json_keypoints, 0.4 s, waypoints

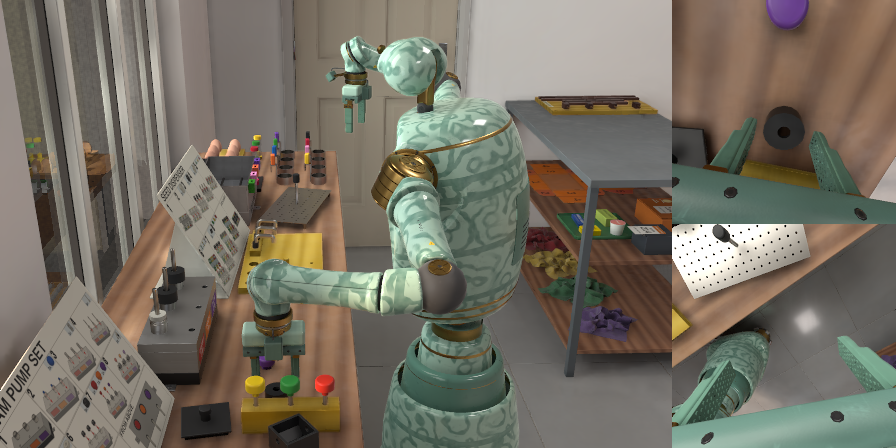R 404 -428 253, 0 0 -100, 0 -100 0, 110. L 238 571 17, 0 0 -100, -93 -37 0, 57. Base. Camera -251 1640 807, 30 -88 -37, -95 -33 0
{"right": {"points": [404.0, -428.1, 373.2, 403.9, -363.5, 253.0, 404.2, -493.5, 253.4]}, "left": {"points": [238.4, 571.3, 137.2, 202.0, 556.8, 17.3, 273.8, 585.5, 17.0]}, "base": [0.0, 0.0, 0.000]}

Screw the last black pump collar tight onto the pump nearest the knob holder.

{"right": {"points": [403.5, -428.3, 373.1, 403.5, -363.6, 253.0, 403.7, -493.6, 253.2]}, "left": {"points": [238.5, 570.1, 120.3, 202.0, 556.0, 0.4, 273.9, 584.5, 0.1]}, "base": [0.3, -0.3, 0.001]}
